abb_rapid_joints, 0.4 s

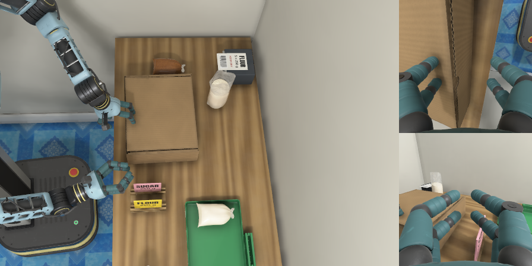R joints -27 9 -12 85 -3 39 93, 412 -159 180, 95 29 9, 29 -96 2, 14, tips 18 -15 131, 19 16 131, -19 16 131, -19 -15 131. L joints 27 27 -75 96 15 -71 68, 404 65 97, 35 -3 -94, -94 7 -35, 72, tips 19 43 131, 19 -46 131, -19 -46 131, -19 42 131. Torso joints 918. Base. Camera 457 -600 1465, 14 39 -91, 98 -15 9
T_ROB_R: MoveAbsJ [-27.4,9.4,-12.0,85.0,-2.6,38.9,93.4], vmax, fine, tool0;
T_ROB_R: g_MoveTo 14.2;
T_ROB_R: Set_thumb [18.2,-14.9,130.8];
T_ROB_R: Set_index [18.6,15.5,130.6];
T_ROB_R: Set_middle [-18.6,15.6,131.1];
T_ROB_R: Set_ring [-18.6,-14.7,131.1];
T_ROB_L: MoveAbsJ [27.5,26.8,-74.7,95.8,15.1,-70.6,67.5], vmax, fine, tool0;
T_ROB_L: g_MoveTo 72.1;
T_ROB_L: Set_thumb [19.0,42.6,130.8];
T_ROB_L: Set_index [18.6,-45.7,130.6];
T_ROB_L: Set_middle [-18.6,-46.0,130.6];
T_ROB_L: Set_ring [-18.6,42.4,130.9];
Set_torso [918.4];
Set_base [0.0,0.0,0.0];

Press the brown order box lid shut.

T_ROB_R: g_MoveTo 14.4;
T_ROB_R: Set_thumb [18.2,-15.6,130.9];
T_ROB_R: Set_index [18.6,16.0,130.6];
T_ROB_R: Set_middle [-18.6,15.5,131.0];
T_ROB_R: Set_ring [-18.6,-14.8,131.1];
T_ROB_L: MoveAbsJ [27.5,26.8,-74.7,95.7,15.2,-70.5,67.4], vmax, fine, tool0;
T_ROB_L: g_MoveTo 66.6;
T_ROB_L: Set_thumb [18.9,42.8,130.8];
T_ROB_L: Set_index [18.6,-39.9,131.7];
T_ROB_L: Set_middle [-18.6,-39.6,131.1];
T_ROB_L: Set_ring [-18.6,42.8,130.9];
Set_base [-0.1,0.1,0.0];
